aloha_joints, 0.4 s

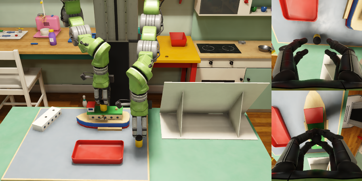R joints -25 -23 84 44 132 132 -19, 445 -25 909, 0 0 -100, -100 7 0, 0, tips 20 -5 145, 18 7 146, -18 5 145, -18 -8 146. L joints -7 21 30 53 132 132 140, 597 137 878, 0 0 -100, -100 -3 0, 51, tips 19 33 147, 18 -33 147, -18 -33 146, -18 33 147. Torso joints 737. Base. Camera 1451 144 1585, -85 -2 -52, -2 100 0
[-0.116, 0.369, 0.527, 0.927, 2.303, 2.297, 2.452, 0.40, 0.019, 0.033, 0.147, 0.018, -0.033, 0.147, -0.018, -0.033, 0.146, -0.018, 0.033, 0.147, -0.443, -0.409, 1.472, 0.763, 2.298, 2.304, -0.335, 0.00, 0.020, -0.005, 0.145, 0.018, 0.007, 0.146, -0.018, 0.005, 0.145, -0.018, -0.008, 0.146, 0.737, 0.000, 0.000, 0.000]

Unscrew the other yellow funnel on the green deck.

[-0.116, 0.364, 0.546, 0.916, 2.300, 2.302, 2.449, 0.40, 0.019, 0.033, 0.147, 0.018, -0.033, 0.147, -0.018, -0.034, 0.146, -0.018, 0.034, 0.146, -0.444, -0.422, 1.509, 0.735, 2.305, 2.289, -1.188, 0.00, 0.019, 0.007, 0.138, 0.018, -0.016, 0.134, -0.018, -0.016, 0.133, -0.018, 0.016, 0.133, 0.734, 0.000, 0.000, 0.000]
